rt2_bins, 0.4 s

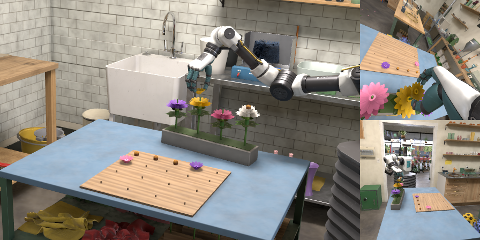R 499 -564 1161, 2 0 -100, 94 35 2, 47, tips 15 16 124, 24 78 125, 6 78 125, -10 41 59, -21 40 54. Base. Camera 1245 1324 1702, -32 -89 -32, -95 32 6

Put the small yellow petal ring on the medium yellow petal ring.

0 122 123 127 127 128 131 169 128 128 128 128 128 128 128 128 128 128 128 128 128 128 128 128 128 128
